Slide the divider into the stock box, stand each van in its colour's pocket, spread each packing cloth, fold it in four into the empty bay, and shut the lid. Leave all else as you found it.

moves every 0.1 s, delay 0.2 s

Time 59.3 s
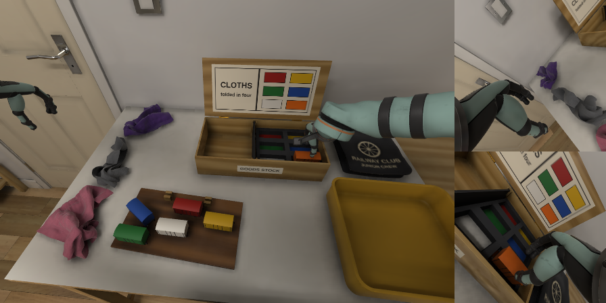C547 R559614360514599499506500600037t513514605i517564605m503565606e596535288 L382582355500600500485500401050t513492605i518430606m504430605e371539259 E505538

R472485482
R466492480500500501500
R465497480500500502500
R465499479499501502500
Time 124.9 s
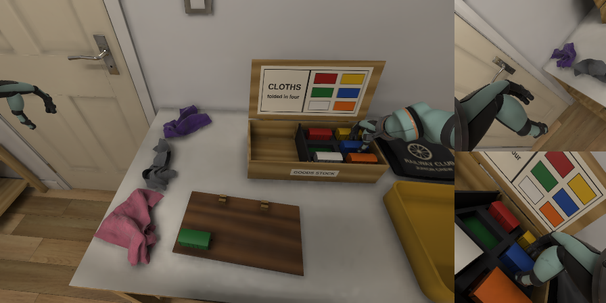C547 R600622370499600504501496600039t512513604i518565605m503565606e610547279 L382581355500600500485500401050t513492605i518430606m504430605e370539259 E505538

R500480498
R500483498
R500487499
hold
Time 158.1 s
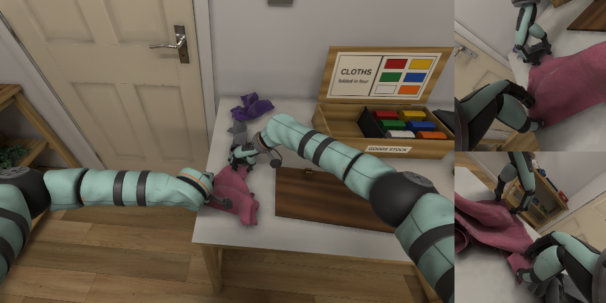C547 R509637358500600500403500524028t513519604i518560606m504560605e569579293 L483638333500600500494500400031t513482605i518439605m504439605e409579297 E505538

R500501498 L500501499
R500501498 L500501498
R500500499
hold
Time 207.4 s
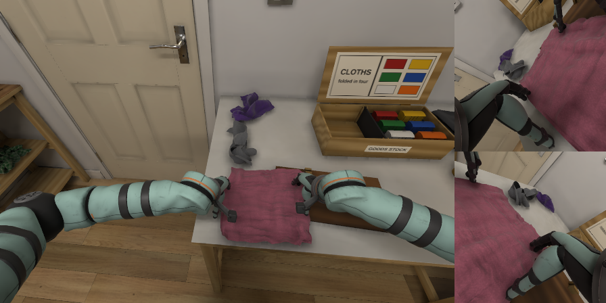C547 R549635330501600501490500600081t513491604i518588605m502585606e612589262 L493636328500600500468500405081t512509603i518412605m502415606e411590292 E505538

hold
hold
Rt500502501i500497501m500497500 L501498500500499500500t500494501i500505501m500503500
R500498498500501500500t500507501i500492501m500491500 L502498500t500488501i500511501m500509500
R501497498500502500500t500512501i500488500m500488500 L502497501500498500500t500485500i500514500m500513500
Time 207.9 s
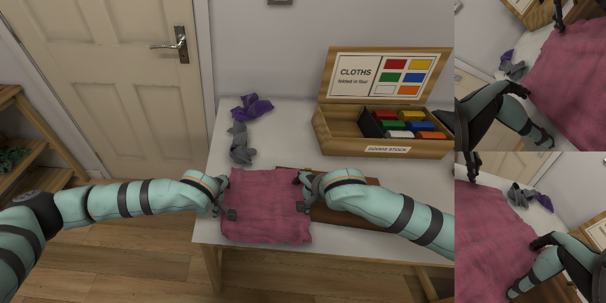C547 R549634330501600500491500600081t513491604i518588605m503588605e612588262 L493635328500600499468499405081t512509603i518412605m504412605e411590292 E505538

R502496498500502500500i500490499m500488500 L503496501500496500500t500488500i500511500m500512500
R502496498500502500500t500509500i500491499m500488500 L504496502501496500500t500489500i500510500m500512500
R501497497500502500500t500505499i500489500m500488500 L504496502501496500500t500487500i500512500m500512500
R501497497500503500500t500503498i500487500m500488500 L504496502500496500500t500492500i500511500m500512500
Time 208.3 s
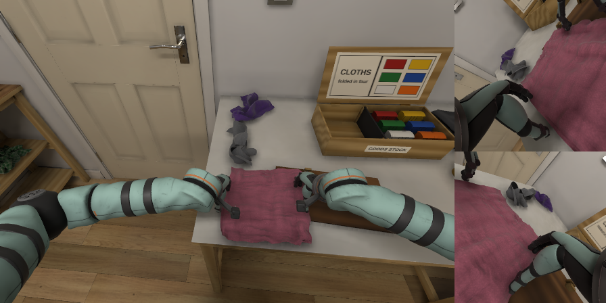C547 R550633330500600500493500600064t513500606i518576605m504577605e612588262 L494634329500600499472499404057t513495604i518426605m504424605e413590293 E505538

R502496498t500507499i500493500m500495500 L504496502500497500500t500495500i500505500m500505500
R501496498500502500500t500510500i500495500m500495500 L503496502500496500500t500497500i500503500m500505500
R501496498500503500500t500511500i500497500 L504496502500496500500i500503500m500501500
R501496498t500505500i500495500m500496500 L504496501501497500500t501489498i500509498m500504499
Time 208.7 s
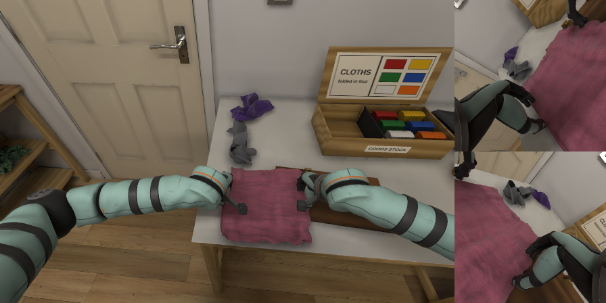C547 R551632329500600500497500600042t513508604i518563605m504564605e613588262 L496633330500600500478500402035t513485604i518438606m504437605e417591294 E505538

R501496498500502500500t500501500i500499500m500499500 L503497501501497500500t500499500i500502500m500501500
R501497498t500500499 L502497501500497499500i500498500
R500498498500501500500t500510498i500495499m500497499 L502497501500498500500
R500498498t500502500i500501500m499500500
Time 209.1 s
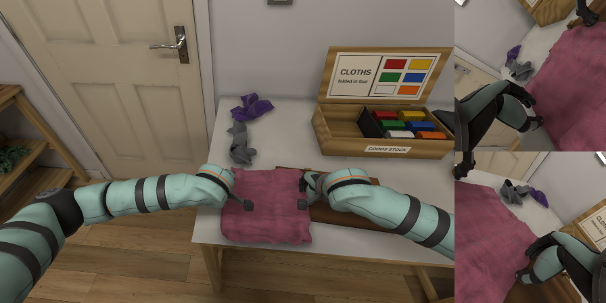C547 R551631329500600500500500600032t513515605i518559605m504560605e613588262 L497632331500600500483500402024t513478604i518444605m504440605e419591295 E505538

R500498499500501500500t500505500i500497500m500498500 L500498500500499500500
Rt500498501i500503501m500502501
R499498499m500501500
Ri500502500
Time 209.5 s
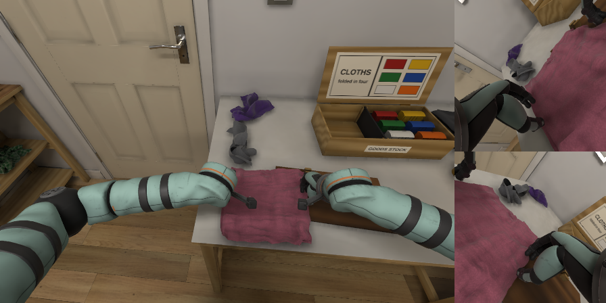C547 R552631328500600500501500600027t513520604i518559605m503559605e613588262 L498632332500600500485500401030t513482604i518439605m504439605e421591295 E505538

hold
Rt500499500
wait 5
R499501499 L500502499
R499504499 L500505499500499500500
R500506500 L500506499500498500500
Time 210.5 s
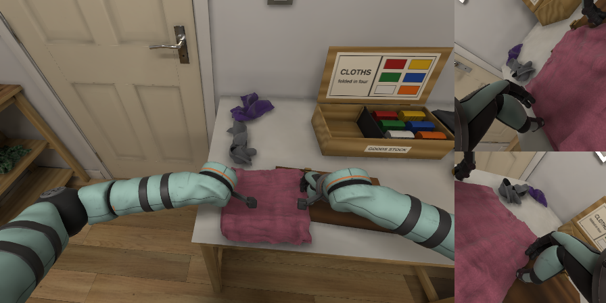C547 R552631328500600500501500600029t513518604i518560605m503560605e613588262 L498632332500600500485500401030t513482604i518439605m504439605e421591295 E505538

R500507500 L500506499
R500507500500501500500 L500507499500498499500
R499506500 L499507499
R499506500 L499506499501499500500
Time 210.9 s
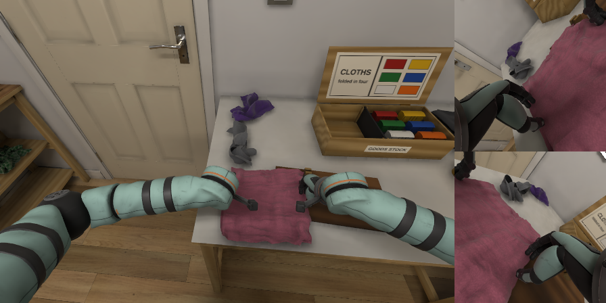C547 R552635329500600500502500600029t513518604i518560605m503560605e612589261 L498635332500600500487500401030t513482604i518439605m504439605e421593294 E505538

R500505499 L499505499501499500500
R500503499 L500503499500499500500
R499501499 L500501499500499500500
R499500499
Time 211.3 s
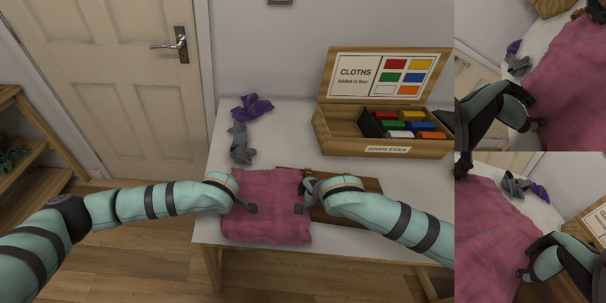C547 R552638329500600500502500600029t513518604i518560605m503560605e612591261 L498639332500600500489500401030t513482604i518439605m504439605e422595293 E505538

hold
hold
Rt500505500i500496500m500496500 Lt500495500i500505500m500505500
R499501499 L500500499
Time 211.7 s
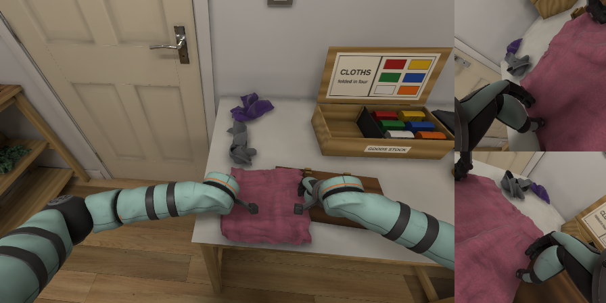C547 R552638329500600500502500600029t513518604i518560605m503560605e612591261 L498639332500600500490500400030t513482604i518439605m504439605e422595293 E505538

Ri500495500m500496500 L500501499t500495500i500505500m500505500
Rt500505500i500495500m500496500 Lt500495500i500505500m500505500
Ri500495500m500496500 Li500505500m500505500
R500502500t500504500i500495500m500496500 Lt500495500i500505500m500505500
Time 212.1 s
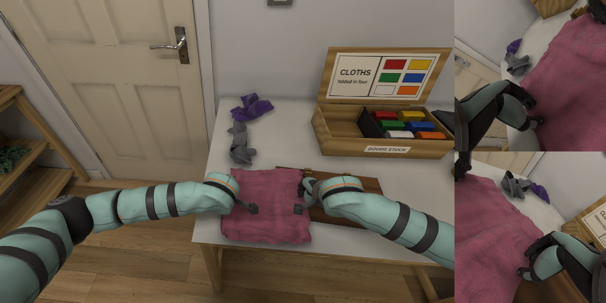C547 R552638329500600500502500600021t512522604i518556605m503556605e612591261 L498639332500600500490500401020t512478605i518445605m504445605e422595294 E505538

Rt500505500i500495500m500496500 Lt500495500i500505500m500505500
R500501499i500495500m500496500 L499501500t500495500i500505500m500505500
Rt500505500i500495500m500496500 Lt500494500i500505500m500505500
R500501500t500505500i500494500m500495500 Lt500494500i500506500m500505500
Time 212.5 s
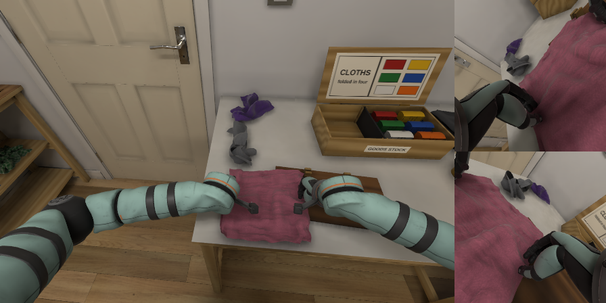C547 R552638329500600500502500600012t512526605i518550605m503551605e612591261 L498639333500600500490500401010t512474605i518451606m504451605e422595294 E505538

Rt500505500i500494500m500495500 Lt500494500i500506500m500505500
Rt500506500i500494500m500495500 L499500500t501493499i500506499m500505500
Rt500506500i500494499m500495500 Lt501493499i500506498m500505500
Rt500506499i500494498m500495500 L500501500t500495499i500506498m500506499
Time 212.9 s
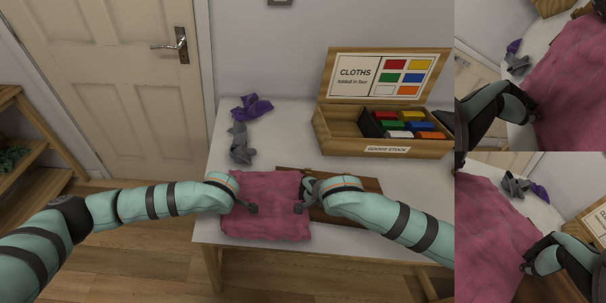C547 R552638329500600500502500600003t512530605i518545606m503546605e611591261 L498639332500600500490500401001t512469605i518456606m504456605e422595294 E505538

Rt501502499m500494500 Lt501491497i499505498m500502498
Rt501505499i500497499m500497499 Lt502480492i498512495m500506496
Rt502515495i499492497m501497497 Lt504470486i497518491m501509494
Rt503525490i498486494m501494496 Lt504469485i497519490
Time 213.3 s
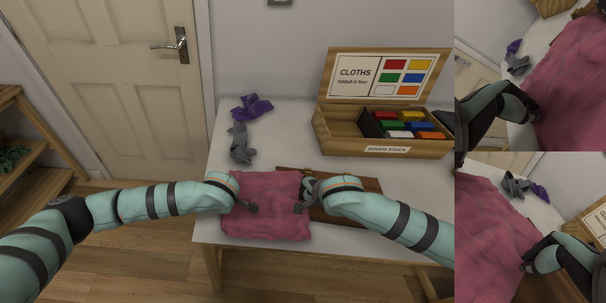C547 R552637329500600500502500600000t512530605i518542605m503542606e612591261 L499639333500600500490500401000t512469605i519458605m503457606e422595294 E505538

R500501499t504531485i497481490m501491494 Li496518491
Rm501491495
hold
hold
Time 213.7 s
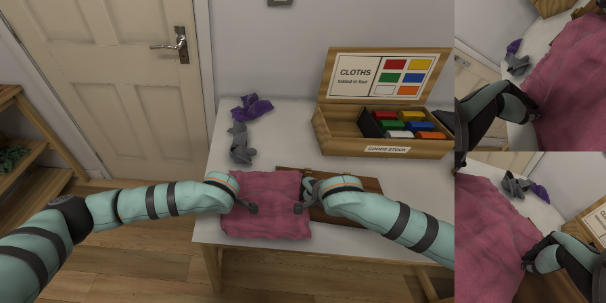C547 R552638329500600500502500600000t511534605i518542605m502542605e612591261 L498639333500600500490500401000t512469605i518458605m507458605e422595294 E505538

hold
hold
R500501499
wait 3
R499502500
hold
R500502499
hold
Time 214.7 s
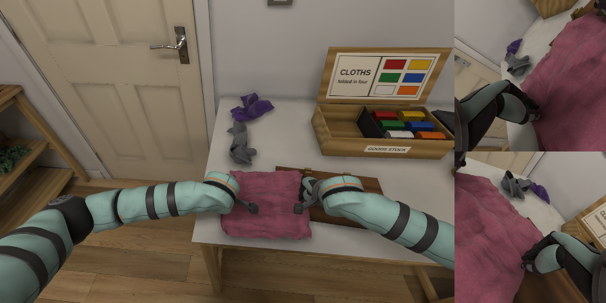C547 R552638329500600500502500600000t511534605i518542605m505542605e611591261 L498639333500600500490501401000t512469605i518459605m507458605e422595294 E505538

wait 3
R499498499 L499497499
R499494499 L500493499
R499487500 L500486499
R498481499 L500480498
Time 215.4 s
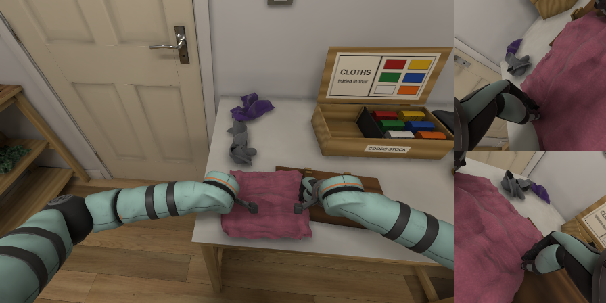C547 R552637329500600500502500600000t511534605i518542605m505542605e612591261 L498638332500600500490500401000t512469605i518459605m507458605e422595293 E505538

R497478498 L499478497
R497478497 L498478497
R497479497 L498478497
R497478497 L497478497
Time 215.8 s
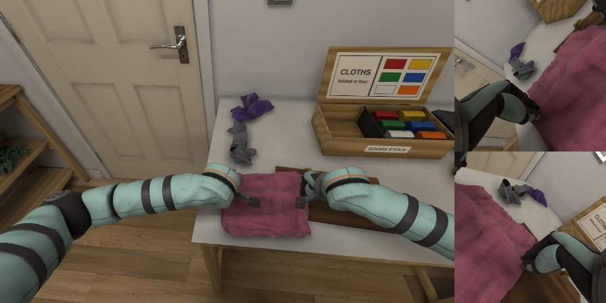C547 R551629329500600500502500600000t511534605i518542605m505542605e612589262 L498630332500600500490501401000t512469605i518459605m507458605e422593294 E505538

R497478496 L496478497
R496478496 L497477496e498488506
R496478496 L497477496
R496479496 L496478496
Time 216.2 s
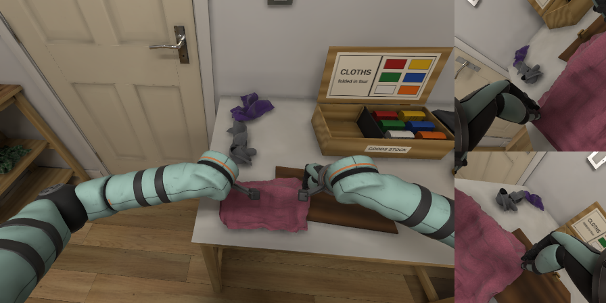C547 R550620327500600500502500600000t511534605i518542605m505542605e613585264 L497621331500600500490501401000t512469605i518459605m507458605e421590296 E505538

R496479497 L496478496
R496479497 L497478497
R496481496 L498480497
R497483497 L498482497
